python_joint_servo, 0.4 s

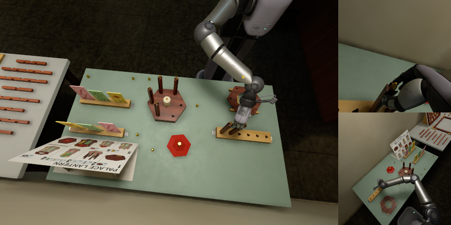R joints 93 37 78 90 -128 -61 105, 630 -73 178, 19 33 -93, 86 -50 0, 11, tips 13 21 105, 13 53 106, 5 37 62, -8 34 55. Torso joints 768. Base. Camera 865 -401 865, -36 -3 -93, -11 99 1
arm.servo_j([1.620, 0.643, 1.368, 1.578, -2.236, -1.059, 1.836])
arm.gripper.move(0.011)
arm.move_thumb(0.013, 0.021, 0.105)
arm.move_index(0.013, 0.053, 0.106)
arm.move_middle(0.005, 0.037, 0.062)
arm.move_ring(-0.008, 0.034, 0.055)
torso.move(0.768)
base.move(0.000, 0.000, 0.000)

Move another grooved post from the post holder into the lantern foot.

arm.servo_j([1.617, 0.642, 1.367, 1.578, -2.239, -1.057, 1.838])
arm.gripper.move(0.000)
arm.move_thumb(0.014, 0.034, 0.101)
arm.move_index(0.015, 0.039, 0.101)
arm.move_middle(0.005, 0.037, 0.059)
arm.move_ring(-0.008, 0.034, 0.053)
